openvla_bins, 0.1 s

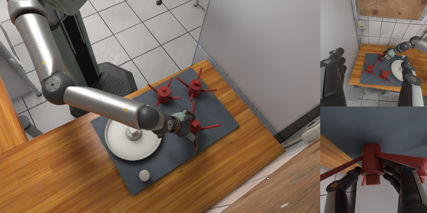R 128 80 964, 54 11 83, -42 -83 38, 53, tips 0 -37 145, 23 24 147, 0 33 146, -23 30 147. L 57 -372 774, 50 86 7, -83 50 -26, 126, tips 0 76 145, 23 -74 147, 0 -74 147, -23 -74 147. Base. Camera 1846, 4 -43 -90

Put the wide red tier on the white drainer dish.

128 128 127 128 128 128 70 128 133 127 128 126 127 128 126 127 128 126 127 128 128 128 128 128 128 255 128 128 128 128 128 128 128 128 128 128 128 128 128 128 128
